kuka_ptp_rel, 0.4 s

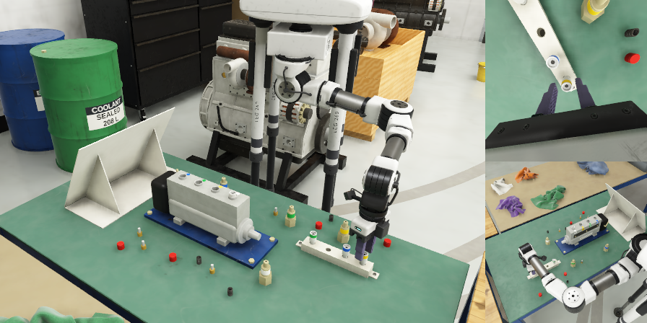R joints -79 86 94 90 94 86 109, 703 310 66, 0 0 -100, -86 50 0, 35. Torso joints 667. Base. Camera 1612 250 809, -83 -26 -48, -30 95 1

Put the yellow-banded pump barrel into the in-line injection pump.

GRIP(0.5)
